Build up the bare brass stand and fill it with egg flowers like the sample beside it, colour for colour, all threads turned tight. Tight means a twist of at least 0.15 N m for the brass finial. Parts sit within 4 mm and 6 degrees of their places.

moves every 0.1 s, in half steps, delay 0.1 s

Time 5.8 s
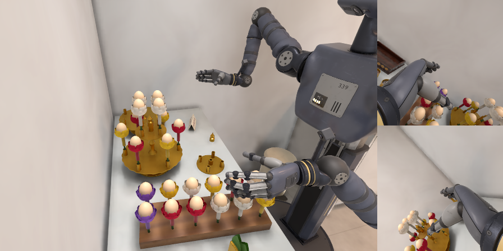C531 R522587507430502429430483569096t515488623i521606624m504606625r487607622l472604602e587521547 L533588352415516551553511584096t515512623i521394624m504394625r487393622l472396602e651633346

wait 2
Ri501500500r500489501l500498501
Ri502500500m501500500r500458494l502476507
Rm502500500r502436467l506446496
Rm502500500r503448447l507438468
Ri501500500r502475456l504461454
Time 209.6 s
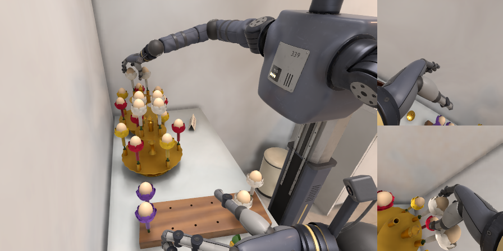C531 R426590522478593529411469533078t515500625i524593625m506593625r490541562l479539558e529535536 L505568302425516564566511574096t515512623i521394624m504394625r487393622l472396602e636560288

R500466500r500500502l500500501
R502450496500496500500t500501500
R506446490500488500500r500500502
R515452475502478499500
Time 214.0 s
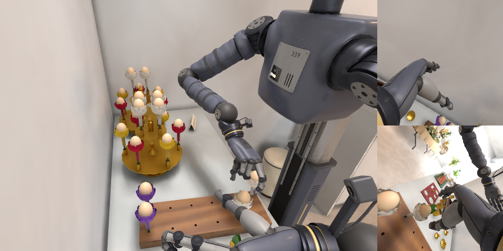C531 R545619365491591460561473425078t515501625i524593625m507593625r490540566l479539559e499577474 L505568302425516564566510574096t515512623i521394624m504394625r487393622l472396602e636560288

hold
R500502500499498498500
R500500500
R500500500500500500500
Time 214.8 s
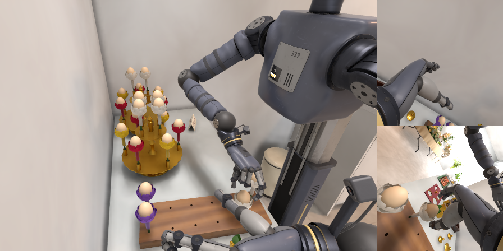C531 R546625365493591459563473427071t515503625i524588625m506590625r490540566l479539559e499578472 L505568302425516564566511574096t515512623i521394624m504394625r487393622l472396602e636560288

R500542500t500504500i500494500m500495500
R502532499m500495500
R501522502t500504500i500495500m500495500
R501510502t500504500i499500500m500495500
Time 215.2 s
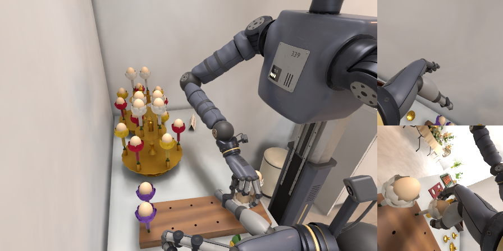C531 R546634365493591459563473427061t515507625i524583625m506584625r490540566l479539559e502580472 L505568302425516564566511574096t515512623i521394624m504394625r487393622l472396602e636560288

R498504501m500495500
Rt500504500m500501500
Rt500504500m500501500
Rt500504500
Rt500504500
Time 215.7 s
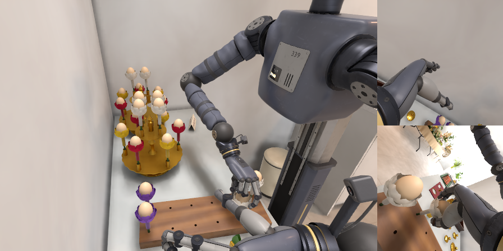C531 R546636365493591459563473427055t515513625i523582625m506582626r490540566l479539559e502581472 L505568302425516564566511574096t515512623i521394624m504394625r487393622l472396602e636560288

Rt499500500
Rt500504499i500497500m500496499r500500499l500500499
Rt500504499r500500497l501500497
Rt500505499i500497500
Rt500505500i500497500m500496500r500500497
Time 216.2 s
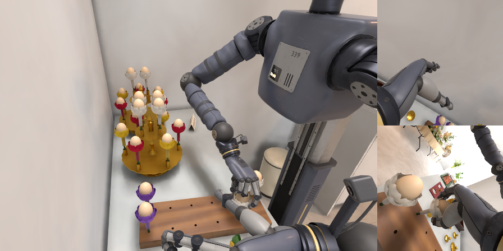C531 R545636365493591459563473427052t515514624i523581625m506582625r490540565l479539558e502581472 L505568302425516564566511574096t515512623i521394624m504394625r487393622l472396602e636560288

Rr500500497l500500498
R500488500t500505500m500496500
R500468500t500506500r499501498l500501498
R498450501500502500500
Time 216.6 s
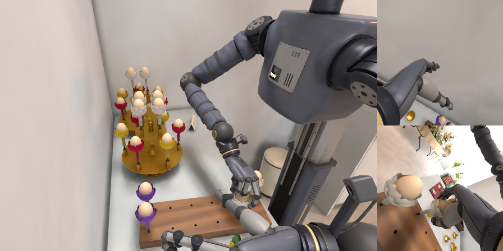C531 R546635365493591459563473427051t515514624i523579625m506581625r491540561l479539555e502581472 L505568302425516564566511574096t515512623i521394624m504394625r487393622l472396602e636560288

R496436505500504500500
R481428516499510498500m500496499r500501499l500501499
R463430531500514500500
R448434545500516500500
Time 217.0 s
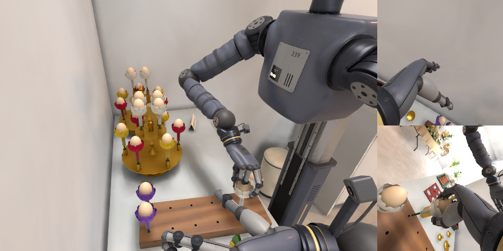C531 R544622366491591459560472425050t515515625i523579625m506581625r490541560l479540554e500577475 L505568302425516564566510574096t515512623i521394624m504394625r487393622l472396602e636560288

R438440556500516500500
R433446560500516500500e489434579
R430448562500516500500
R431452564502516499500
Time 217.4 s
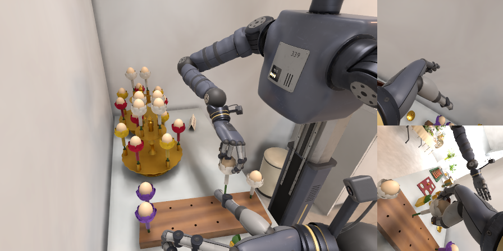C531 R533610376487591460552472419050t516515625i523579625m506580625r490541559l478541554e498567490 L505568302425516564566511574096t515512623i521394624m504394625r487393622l472396602e636560288

R430454567500516500500
R431456569500516500500
R432458570500516500500t500506499i500497500m500496500
R436458573500516500500
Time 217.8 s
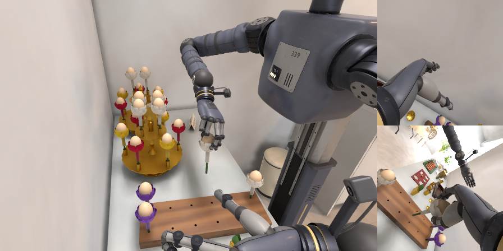C531 R517600390482591462542472413049t516515625i523579625m506580625r490541559l478541554e501551508 L505568302425516564566510574096t515512623i521394624m504394625r487393622l472396602e636560288

R437458574500518500500
R441458577502520499500
R446458581502520499500
R452456584500522500500
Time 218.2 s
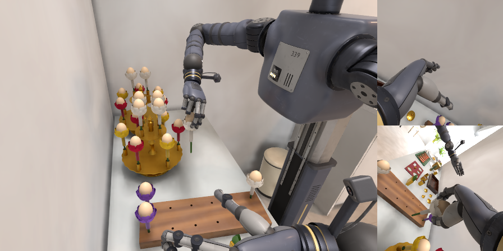C531 R502589409477591465528472408048t516516624i523578625m507580626r490541559l478541554e513538525 L505568302425516564566511574096t515512623i521394624m504394625r487393622l472396602e636560288

R456456586500524500500
R461458588500524500500
R465458590500526500500
R468460591502530499500
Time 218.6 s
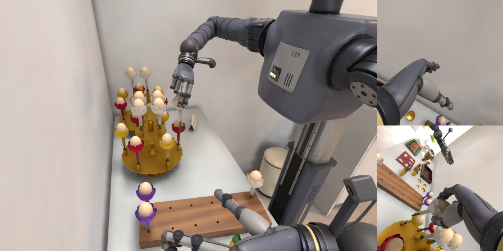C531 R492580428472591469512472405048t516516624i523578625m507579626r490541559l478541554e531531537 L505568302425516564566511574096t515512623i521394624m504394625r487393622l472396602e636560288

R470462594502532499500
R470466594500532500500e592490522
R469470593501534502500e585496515
R467476589502536499500
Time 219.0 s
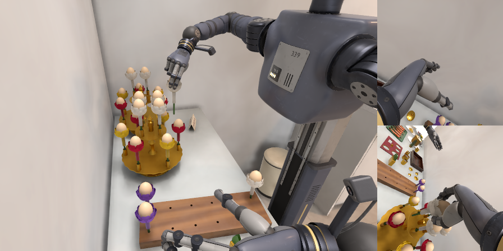C531 R485572448465591477490472405047t516516624i523578625m507579626r490541559l478541554e552527543 L505568302425516564566511574096t515512623i521394624m504394625r487393622l472396602e636560288

R461484583502538499500
R454492576500538500500
R447498571500536500500
R440502568500536500500
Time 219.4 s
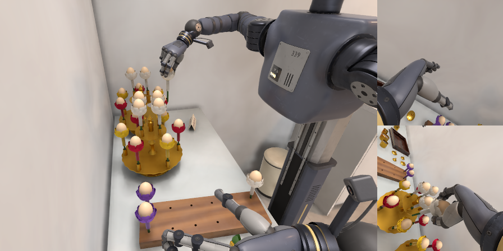C531 R478568465461591486467472410047t516516624i523578625m507579626r490541559l478541554e564526544 L505568302425516564566511574096t515512623i521394624m504394625r487393622l472396602e636560288

R435508564501536502500t500506499m500496499
R431510560501538502500e479502501
R425512558502538499500
R418512558500536500500
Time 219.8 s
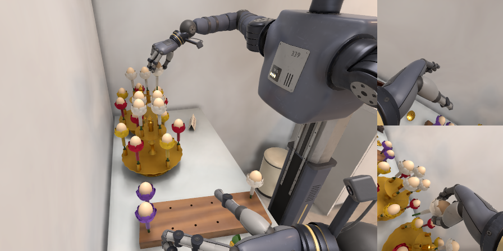C531 R463569482459591498441472424046t516517624i523577625m507579625r490541559l478541554e562525544 L505568302425516564566511574096t515512623i521394624m504394625r487393622l472396602e636560288

R414514558501536502500
R413516556501536502500
R413516556501536502500
R421518551503534501500
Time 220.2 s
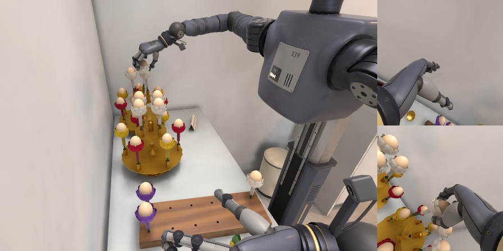C531 R445573495460591509423472443046t516517624i523577625m507579625r490541559l478541554e552526543 L505568302425516564566511574096t515512623i521394624m504394625r487393622l472396602e636560288

R436522540503530501500
R455524526500524500500
R475522513500518500500
R490516503501512502500
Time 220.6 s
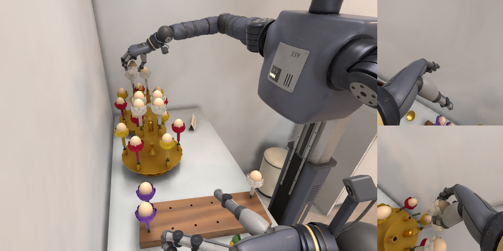C531 R431577504463591518412472461046t516517624i523577625m507579625r490541559l478541554e541529541 L505568302425516564566510574096t515512623i521394624m504394625r487393622l472396602e636560288

R497508499
hold
hold
hold
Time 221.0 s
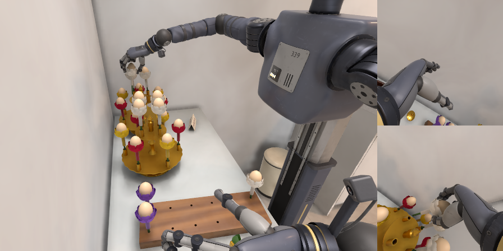C531 R430580505464591520410472466046t516517624i523577625m507579625r490541559l478541554e539529540 L505568302425516564566511574096t515512623i521394624m504394625r487393622l472396602e636560288

R503504498499500491500
R507510496500500484500
R501514497
R494516501
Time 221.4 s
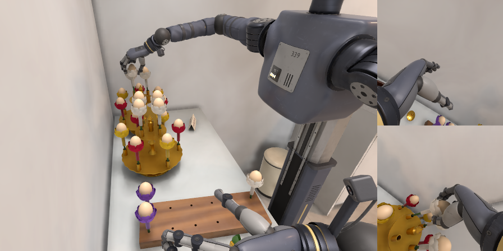C531 R431581505470593520409478466045t516518624i523577625m507578625r490541559l478541554e538529540 L505568302425516564566511574096t515512623i521394624m504394625r487393622l472396602e636560288

R493520504502500499500
R496522505
R497516502t500505500i500497499m499496499
hold
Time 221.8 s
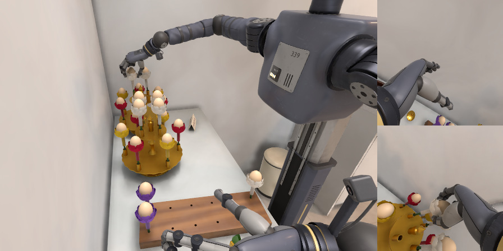C531 R429586505471593521408479466045t516518624i523577625m507578625r490541559l478541554e536530539 L505568302425516564566511574096t515512623i521394624m504394625r487393622l472396602e636560288

hold
hold
R502510499
R503520498
